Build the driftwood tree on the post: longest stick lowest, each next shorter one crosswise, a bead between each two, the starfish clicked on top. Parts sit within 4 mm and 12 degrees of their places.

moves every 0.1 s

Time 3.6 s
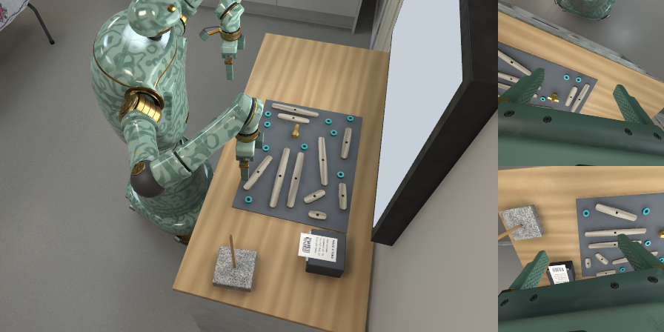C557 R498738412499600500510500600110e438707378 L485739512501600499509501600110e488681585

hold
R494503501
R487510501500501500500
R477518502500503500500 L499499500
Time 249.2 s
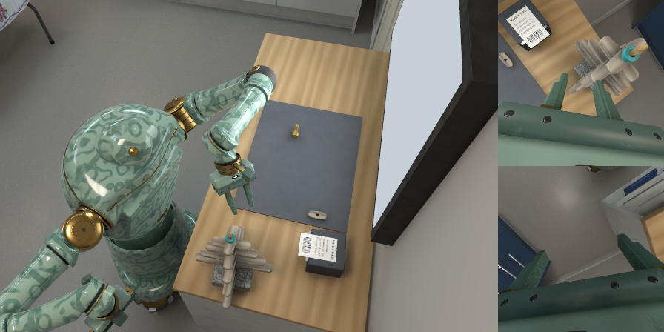C557 R411782313499600501557500582110e344745297 L497745378525586457414500450041e509712467

L542528523500483500500
L543528520500483500500
L543529519501482500500
L544529518501482500500
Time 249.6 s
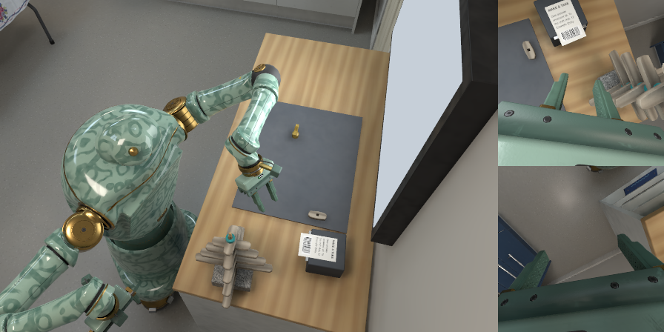C557 R411782313499600501557500582110e344745297 L516757387535587464429499429041e513720476

L544529517500483499500
L544529516500483499500
L545529515501483499500
L545528514501483499500
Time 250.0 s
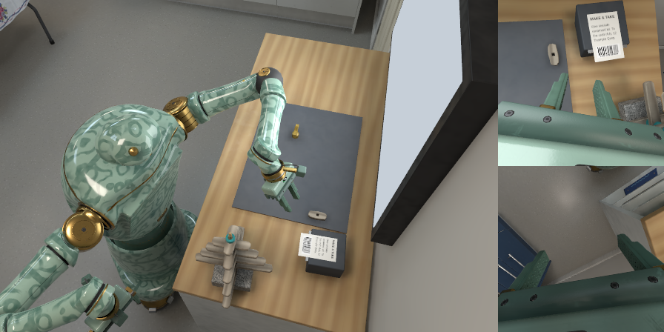C557 R411782313499600501557500582110e344745297 L532768392542587473446500416041e515727479

L544529513500483499500
L542531513500483500500
L537533511500485500500
L530533508500488499500
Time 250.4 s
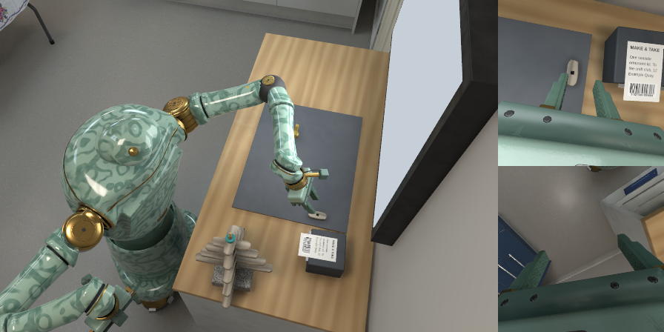C557 R411782313499600501557500582110e344745297 L553783398547587486471500404041e518734478

L518530505500492499500
L508524503
L503513501500499499500
hold
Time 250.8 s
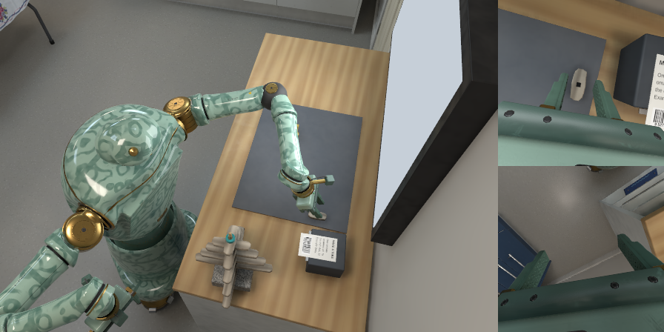C557 R411782313499600501557500582110e344746297 L558793400549587489479500402041e519740477

hold
hold
L499500500
L499502500
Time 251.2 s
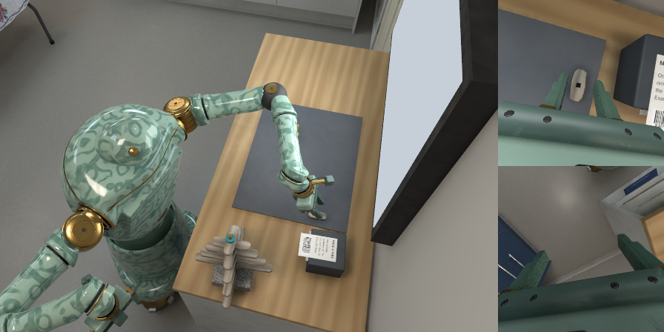C557 R411782313499600501557500582110e344746297 L558794400549587490479500402041e519740477

L499512500500499500500
L500523500500498500500
L500525500e502510497
L499521501e501508499
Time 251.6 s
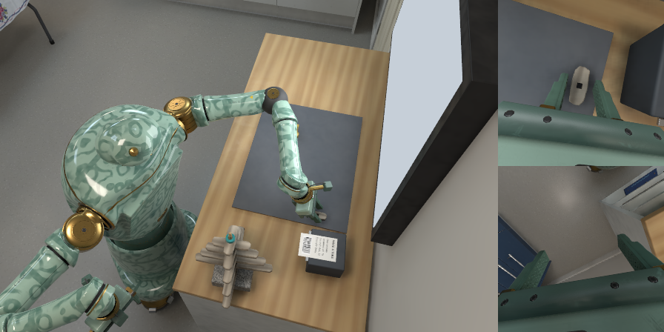C557 R412782313499600501557500582110e344746297 L558803400549587491480500402041e520743476

L499510501
hold
L500500500
hold
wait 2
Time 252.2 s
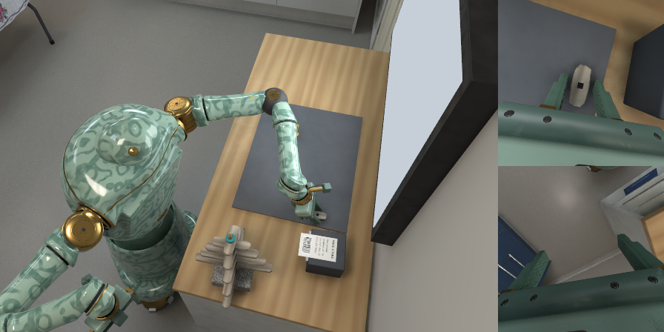C557 R411782313499600501557500582110e344745297 L558804400549587490480500402041e520744476

L500499500500500500460
hold
hold
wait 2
L499500501
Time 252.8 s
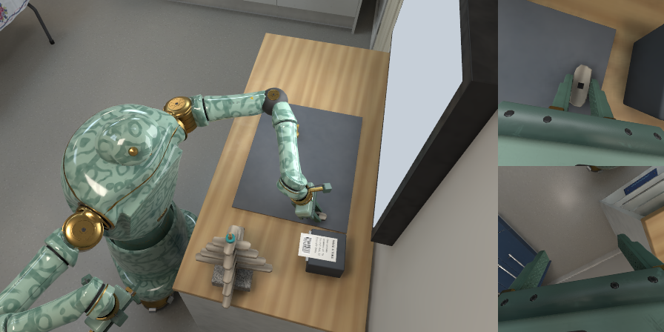C557 R411782313499600501557500582110e344745297 L558804400549587490480500402027e520744475

hold
hold
hold
L498485499
L495469497
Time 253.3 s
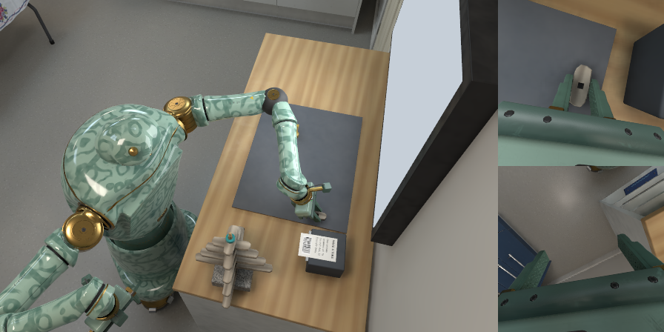C557 R412782313499600501557500582110e344745297 L558802400549587490480500402027e520743476

L488457492
L481454487
L473454482500499500500
L468457480
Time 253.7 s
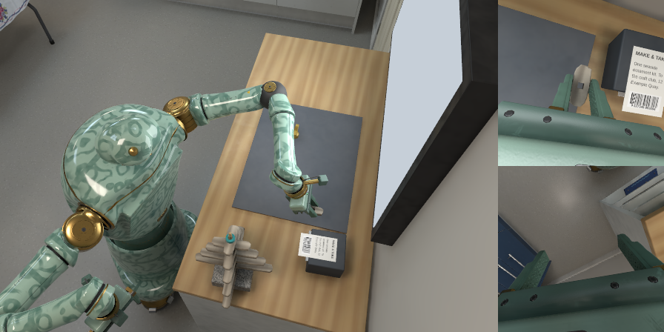C557 R411782313499600501557500582110e344745297 L550784395549586490481500402027e518733472

L466459478
L465460477500499500500
L464461477
L465461477
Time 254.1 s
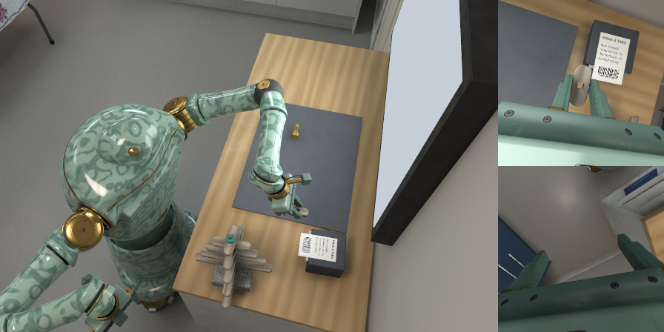C557 R411782313499600501557500582110e344745297 L535767385549586491482500402027e514721462

L465461477500499500500
L465461477
L465461478
L465461478
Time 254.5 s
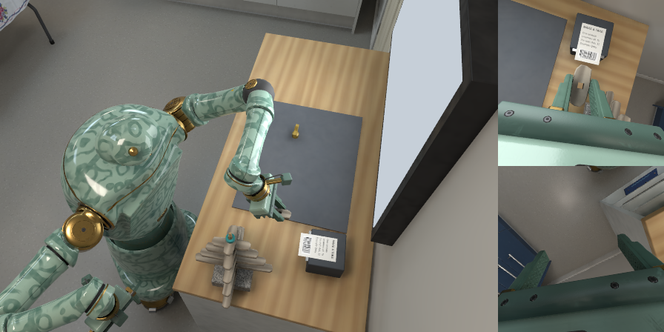C557 R411782313499600501557500582110e344745297 L520750375549587492483500402027e505710451

L465461477500499500500
L464461477
L463463476499499500500
L461468475
